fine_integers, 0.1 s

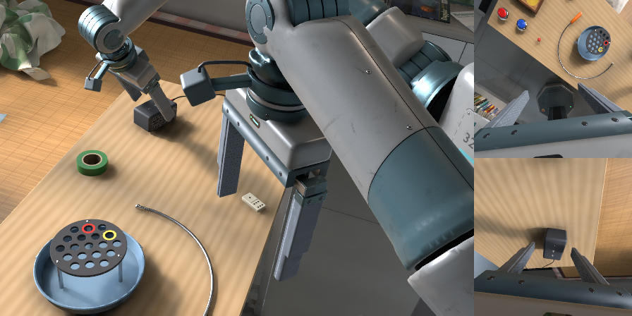R 405 -644 55, -46 -19 -86, 39 -92 0, 95. L 522 -35 306, 0 0 -100, 0 -100 0, 128. Camera 793 316 755, -43 -65 -63, -88 47 12
40529,-64366,5513,28798,5833,-7789,9473,52163,-3511,30642,-31396,-22,23,12800

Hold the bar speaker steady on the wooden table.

40544,-64521,3160,28840,5853,-7689,9472,52145,-3526,30651,-31407,-21,10,12800
